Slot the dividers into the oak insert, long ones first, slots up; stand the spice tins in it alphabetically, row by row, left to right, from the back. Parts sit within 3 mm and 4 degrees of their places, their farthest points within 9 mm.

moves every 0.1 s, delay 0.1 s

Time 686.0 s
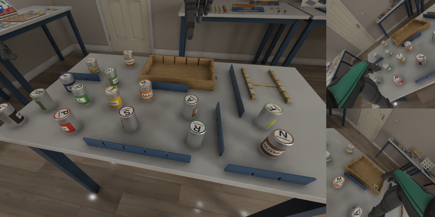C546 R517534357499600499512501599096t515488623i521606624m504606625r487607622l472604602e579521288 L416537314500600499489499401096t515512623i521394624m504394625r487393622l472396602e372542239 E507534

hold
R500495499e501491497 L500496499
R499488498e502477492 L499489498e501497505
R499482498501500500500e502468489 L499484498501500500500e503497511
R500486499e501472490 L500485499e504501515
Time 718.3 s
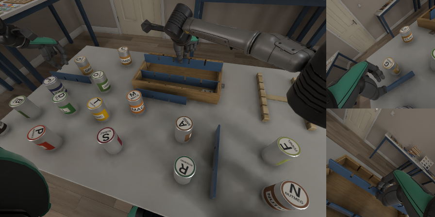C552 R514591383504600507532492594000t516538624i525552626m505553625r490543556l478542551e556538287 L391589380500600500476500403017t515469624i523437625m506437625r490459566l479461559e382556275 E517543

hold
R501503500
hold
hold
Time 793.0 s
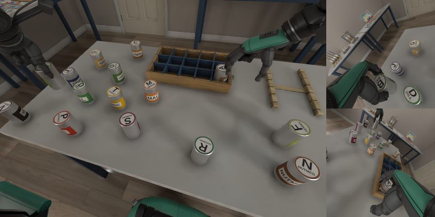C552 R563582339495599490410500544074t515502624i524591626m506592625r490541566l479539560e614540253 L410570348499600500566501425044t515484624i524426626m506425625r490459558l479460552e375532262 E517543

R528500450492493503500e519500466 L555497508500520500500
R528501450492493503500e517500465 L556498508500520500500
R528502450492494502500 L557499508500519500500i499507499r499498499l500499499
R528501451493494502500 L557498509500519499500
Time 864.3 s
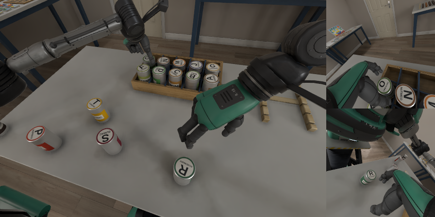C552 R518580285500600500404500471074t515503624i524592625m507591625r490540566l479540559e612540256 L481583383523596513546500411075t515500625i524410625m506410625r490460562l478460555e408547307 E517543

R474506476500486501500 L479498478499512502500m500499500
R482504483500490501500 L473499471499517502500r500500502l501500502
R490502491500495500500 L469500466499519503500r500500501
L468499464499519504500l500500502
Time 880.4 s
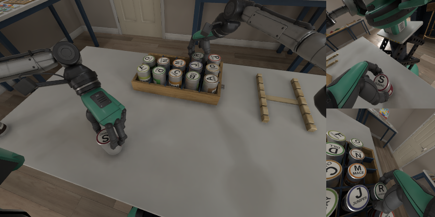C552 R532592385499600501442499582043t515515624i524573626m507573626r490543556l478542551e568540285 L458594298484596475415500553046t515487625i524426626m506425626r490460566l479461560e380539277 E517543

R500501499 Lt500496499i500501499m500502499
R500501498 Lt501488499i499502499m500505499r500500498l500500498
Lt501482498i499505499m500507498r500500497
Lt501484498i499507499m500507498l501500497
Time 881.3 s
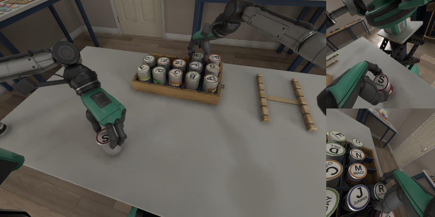C552 R532592385499600501442499582044t516515624i523574626m507574626r490543556l478542551e570540285 L457594298484596475415500553044t515485624i524426625m506427625r491460561l479460555e380538277 E517543

Rt500499500i501501500 L506476509500496500500r500499497l500499498
Rt500498500i500502500m500502500 L512473518500493500500
Rt500498500i500502500m500502500 L519476530499489500500
R501499500t500495500i500507500m500507500r500499501l500499501 L524482539499486500500r499499499l500499498
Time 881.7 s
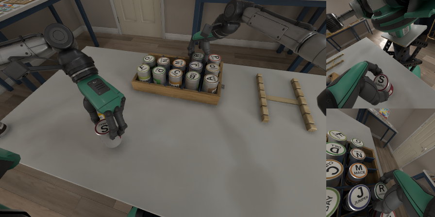C552 R532593384499600501442499582048t515513625i524576626m507576626r490543556l478542551e570541285 L461584303486596474412500547043t515485624i524426625m506427625r491459558l479459553e383540281 E517543

R500492500t500491500i500512500m500512500r500499502l500500503 L527484543500485500500
R501483499t500491500i500512500m500512500r500498506l500499504 L528484543501484500500e520507528
R503475493t500495500r500499504l501498506 L528484542501484499500r500499499e521503526
R508472485t500499500r500497504 L527484542501484499500
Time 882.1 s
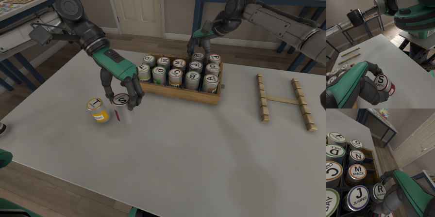C552 R532588384499600501442499582069t515504625i524588626m507588626r490541560l478541554e573538284 L473577321492595471403500526043t515485624i524427625m506427625r490458557l478459551e392543293 E517543

R516476471r500498503l500500502e547484482 L528484543501484500500
R523484458r500499503l500500502e558486473 L528485543500484500500
R526489451e558489466 L528486543500484500500
R526489450l501499502e551491463 L528487543501483500500
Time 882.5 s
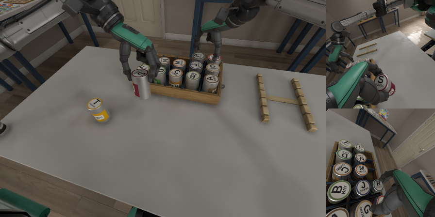C552 R539580370500600501443499582071t515504625i524590626m507590626r490539564l478540558e595532273 L484571340499595470400500503043t515485624i524427625m506427625r490458556l478459551e403544304 E517543

R525490450499499500500r500501501 L528492543501483500500
R525489450r500501501 L528496544501483500500
R525490452r500501501 L528498545501483500500e531494517
R524490455 L528499545501483500500e532492515
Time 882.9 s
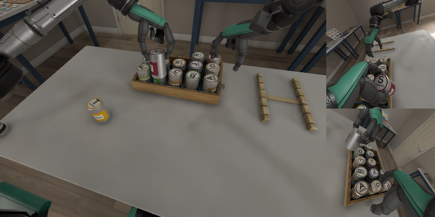C552 R550575349499600501442499582071t515504625i524590626m507590626r490540565l479539560e612530256 L497567358506595470402500479043t515485624i524427625m506427625r490458556l478459551e416543312 E517543

R519492464 L528499545501483500500e535492514
R513495474 L528500545501483500500e538492513
R507498487499500499500 L528501544502484500500
L526501541502485500500
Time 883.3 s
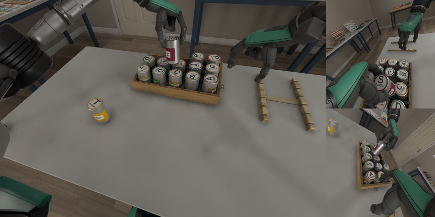C552 R557573336499600500442499582071t515504625i524590626m507590626r490540566l479539560e618529246 L509567377513595472410500456043t515485624i524427625m506427625r490458556l478459551e432540318 E517543

L520500532501488500500
R500499500 L513500522501491500500
L506499511
L502499504
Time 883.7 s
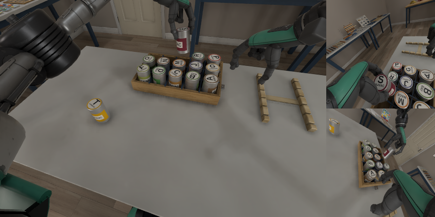C552 R557573335500600500442500582071t515504625i524590626m507590626r490540566l479539560e618529245 L517568389517595475418500443043t515485624i524427625m506427625r490458556l478459551e444537319 E517543

L500499501501499500500
hold
L499500500
hold
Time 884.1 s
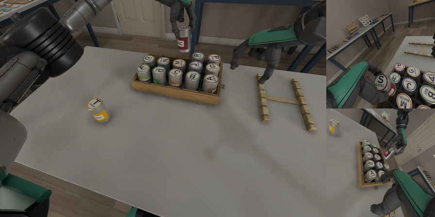C552 R558573335500600500442500582071t515504625i524590626m507590626r490540566l479539560e618529245 L517567389518595476419500442043t515485624i524427625m506427625r490458556l478459551e444537319 E517543

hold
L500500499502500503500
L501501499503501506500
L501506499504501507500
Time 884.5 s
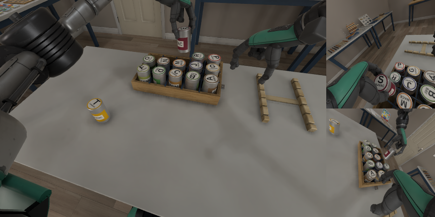C552 R558573335500600500442500582071t515504625i524590626m507590626r490540566l479539560e618529245 L517568389513597478418498442043t515485624i524427625m506427625r490458556l478459551e444536319 E517543

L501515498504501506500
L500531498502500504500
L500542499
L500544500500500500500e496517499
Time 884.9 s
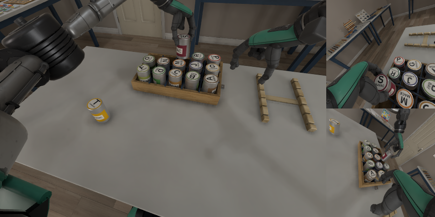C552 R558573335500600500442500582071t515504625i524590626m507590626r490540566l479539560e618529246 L517580389507598481418495442043t515485624i524427625m506427625r490458556l478459551e443541319 E517543

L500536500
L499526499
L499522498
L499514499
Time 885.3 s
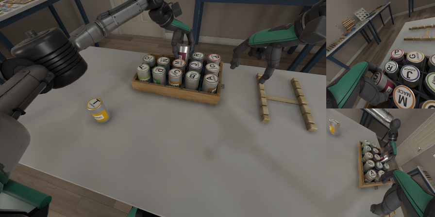C552 R557573335500600500442500582071t515504625i524590626m507590626r490540566l479539560e618529246 L517590389508598482418496442045t514485624i524425626m506426626r490458556l478459551e443545319 E517543

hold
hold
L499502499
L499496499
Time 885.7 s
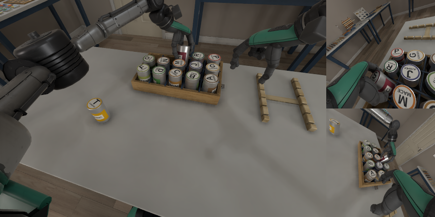C552 R558573335500600500442500582071t515504625i524590626m507590626r490540566l479539560e618529246 L517590389507598482418495443045t514485624i524425626m506425626r490458556l478459551e443545319 E517543

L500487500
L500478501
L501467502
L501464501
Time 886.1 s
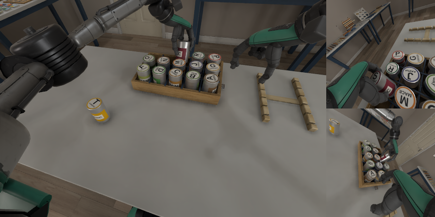C552 R558572335500600500442500582071t515504625i524590626m507590626r490540566l479539560e618529245 L517582390508598482418496443045t515486624i524426626m506426626r490458556l478459551e444541319 E517543

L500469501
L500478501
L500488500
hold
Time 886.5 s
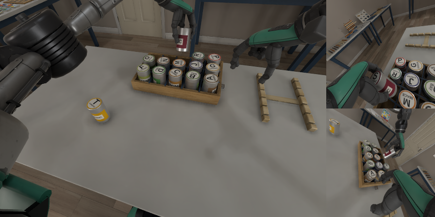C552 R558572335500600500442500582071t515504625i524590626m507590626r490540566l479539560e618529245 L518572390508598482418496443045t515486624i524426626m506426626r490458556l478459551e446537319 E517543

hold
L500499500
L499499500
L491499500502497500500
L480499501504493499500e469501498
L466499501505488499500
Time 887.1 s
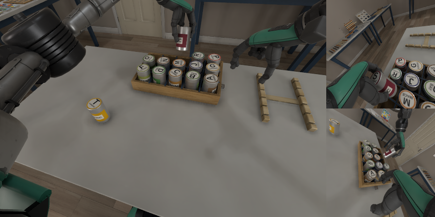C552 R557573335500600500442500582071t515504625i524590626m507590626r490540566l479539560e618529245 L515572390508598484420497440045t515486624i524426626m506426626r490458556l478459551e439538319 E517543

L458498501507486499500
L462499500506487499500
L470498500505489499500
L475499501504491500500
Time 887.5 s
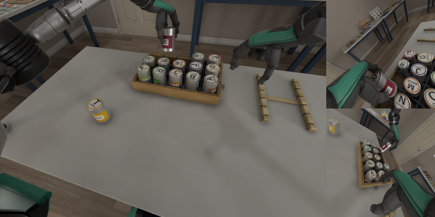C552 R558573335500600500442500582071t515504625i524590626m507590626r490540566l479539560e618529246 L500572392512599495433504426045t515486624i524426626m506426626r490458556l478459551e421539314 E517543

L476499501504491501500
L475499501504491501500
L474499501505491500500e478497489
L475499501505491500500
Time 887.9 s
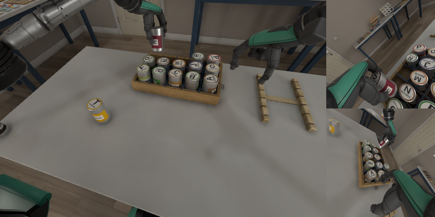C552 R558573335500600500442500582071t515504625i524590626m507590626r490540566l479539560e618529246 L489572393511599503443509418045t515486624i524426626m506426626r490458556l478459551e411539310 E517543

L476498501504491501500
L476499501504491501500
L475499501504491501500
L475499500504492502500
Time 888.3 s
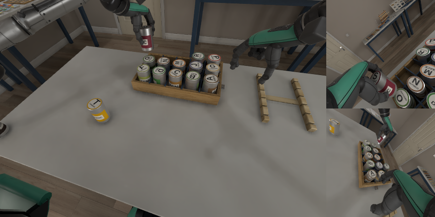C552 R558573335500600500442500582071t515504625i524590626m507590626r490540566l479539560e618529245 L478571393510599511455514412045t515486624i524426626m506426626r490458556l478459551e404539305 E517543

L473499500505491502500
L466499501506487502500
L459501502507485503500
L462510502506486503500
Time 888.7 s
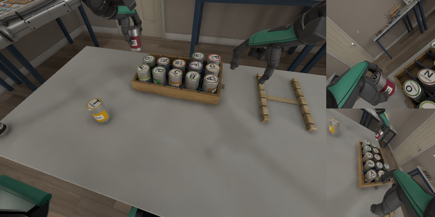C552 R558573335500600500442500582071t515504625i524590626m507590626r490540566l479539560e618529245 L465571394504598520469521407045t515486624i524426626m506426626r490458556l478459551e396539299 E517543

L472524502504490502500
L486538501502495501500e494507493
L496546500501498501500e499508498
L500541500e501508500
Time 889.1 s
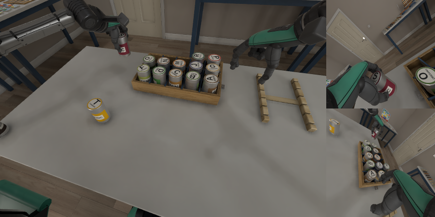C552 R558573335500600500442500582071t515504625i524590626m507590626r490540566l479539560e618529246 L455583395499597526480525405045t515486624i524426626m506426626r490458556l478459551e393542296 E517543

L500529500
L500514499
hold
hold
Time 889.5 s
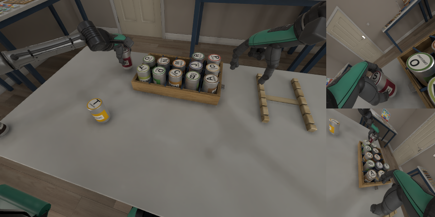C552 R558573335500600500442500582071t515504625i524590626m507590626r490540566l479539560e618529245 L455594395498597526481525405045t515486624i524426626m506426626r490458556l478459551e394544296 E517543

hold
Lt502484498m500509497r500499499
hold
L500503500
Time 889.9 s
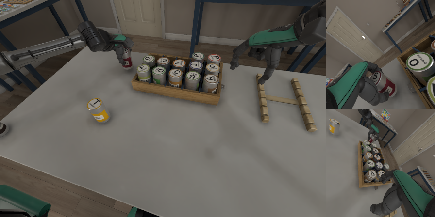C552 R558573335500600500442500582071t515504625i524590626m507590626r490540566l479539560e618529245 L455594395498597526481525405045t516486624i524426626m506427625r490457556l478459551e394544296 E517543

L500509500
L500512500
L500511500
L500508499
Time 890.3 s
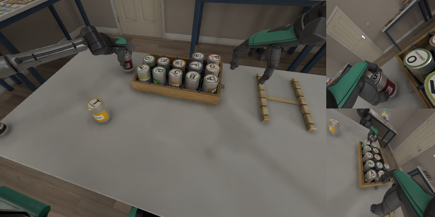C552 R558573335500600500442500582071t515504625i524590626m507590626r490540566l479539560e618529245 L455598395498597526481525405045t516486624i524426626m506427625r490457556l478459551e394545296 E517543

Lt500483498
L500500499
hold
hold
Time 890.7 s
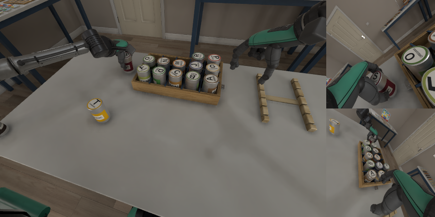C552 R558573335500600500442500582071t515504625i524590626m507590626r490540566l479539560e618529246 L455599395498597526480525405045t515486625i524426625m506427625r490457556l478459551e394545296 E517543

Lt500492499i500504499m500504498
Lt501500500i500500501m500501500
Lt500501500i500499500m500499500
Lt500501500i500498500m500498500
Lt500502500i500498500m500498500
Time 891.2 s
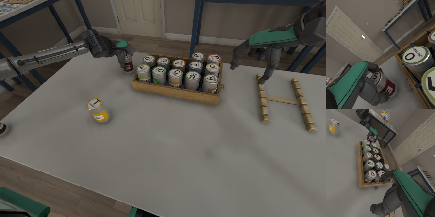C552 R558573335500600500442500582071t515504625i524590626m507590626r490540566l479539560e618529246 L455599395498597526480525405048t516488625i524425626m506426625r490457556l478459551e394545296 E517543

Lt500502500i500497500m500497500
Lt500507500i499490500m500490500r500502504l500500502
Li499489500m500489500l500501503
Lt500503500r500502507l501502506
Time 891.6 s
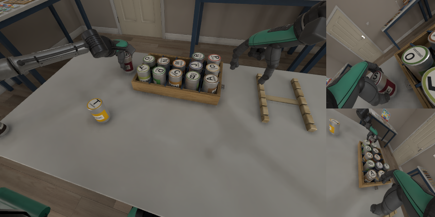C552 R558573335500600500442500582071t515504625i524590626m507590626r490540566l479539560e618529246 L455599395498597526480525405060t515493625i524418626m506418625r490458558l478459552e394545296 E517543

hold
L500497501496500499500r500500504l500500503
L499493502490500499500r500500502l500500502
L499489502485500500500r500500502l500500502
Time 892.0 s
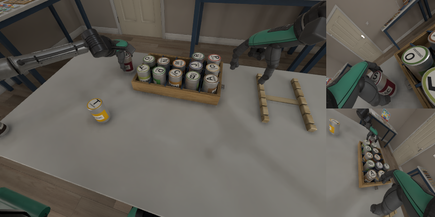C552 R558573335500600500442500582071t515504625i524590626m507590626r490540566l479539560e618529246 L455599395499598522481521404067t515494625i523412626m506413625r490459564l479460557e395544298 E517543

L500488502482500500500r500500502
L501490501486501500500
L501494500493501500500l500500501
hold
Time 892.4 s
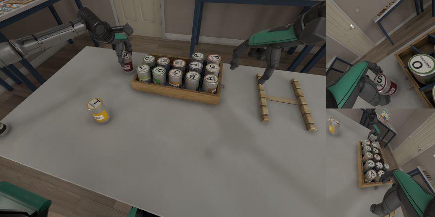C552 R558573335500600500442500582071t515504625i524590626m507590626r490540566l479539560e618529245 L455595395499600501480501402067t515494625i523412626m506413625r490459566l479461559e400543302 E517543

hold
L500500500
Lt500496500i500503500m500505500
hold
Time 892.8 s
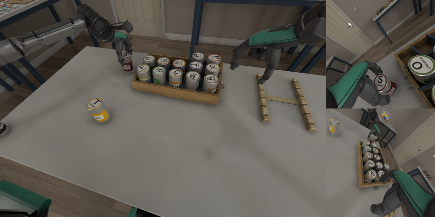C552 R558573335500600500442500582071t515504625i524590626m507590626r490540566l479539560e618529246 L455594395499600500480500402065t515493625i523413626m506414625r490459566l478461560e400543302 E517543

Lt500496500m500505500
Lt500496500i500503500m500505500
Lt499496500m500505500
Lt499496500i500503500m500505500
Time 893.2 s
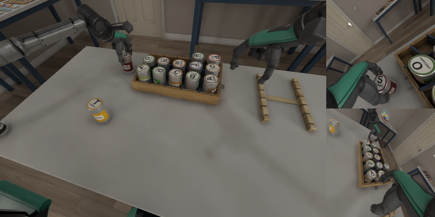C552 R558573335500600500442500582071t515504625i524590626m507590626r490540566l479539560e618529246 L455594395499600500480500402054t515488625i523417626m506421625r490459566l478461560e400543302 E517543

Lt500496500i500503500m500505500
Lt500496500i500504500m500505500
Lt500496500i500505500m500505500
Lt500501500i500505500m500500499
